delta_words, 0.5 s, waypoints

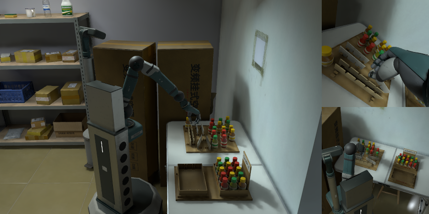R 214 931 1797, -3 100 3, 100 3 1, 12, tips 15 33 124, 21 61 125, 4 60 125. Base. Camera 1063, -1 41 91, 100 2 0

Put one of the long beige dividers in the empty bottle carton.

R right 2 down 76 near 2 cw 1 close 1t501500500i500500500m500500500 B501500500
